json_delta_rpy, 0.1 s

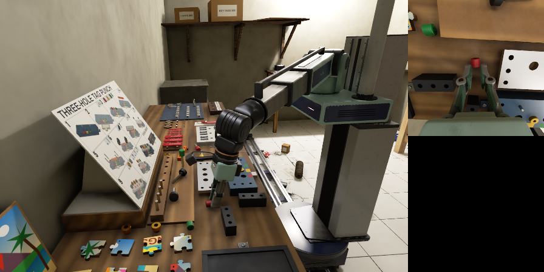R 602 525 20, 22 2 -97, 9 -100 0, 16. Base. Camera 648 1079 443, -3 -93 -37, -100 5 -3

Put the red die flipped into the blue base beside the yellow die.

{"arm": {"position": {"x": -0.4, "y": -0.2, "z": 7.4}, "rotation": {"roll": -1.2, "pitch": -0.3, "yaw": 1.8}, "grip": 0.10}}
